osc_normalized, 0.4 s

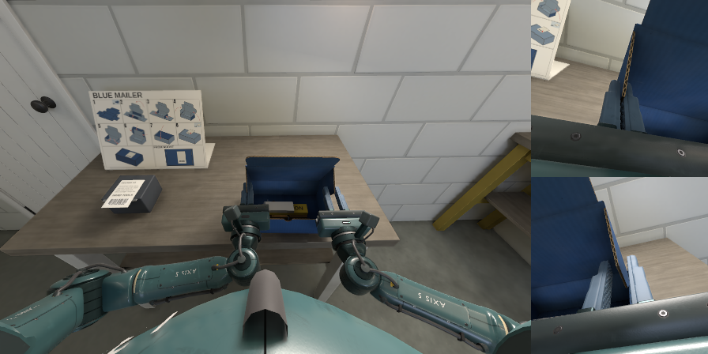R 459 -181 970, 100 2 7, 2 -100 0, 20. L 475 49 971, 100 3 7, 3 -100 3, 2. Base. Head 0 43. Camera 112 0 1350, 73 0 -68, 0 -100 0

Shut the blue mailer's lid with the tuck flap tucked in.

[-0.125, -0.227, 0.103, -0.096, 0.375, 0.348, 0.20, 0.000, 0.000, 0.000, 0.000, 0.000, 0.000, 0.99, 0.000, 0.000, 0.000, 0.000, 0.000]
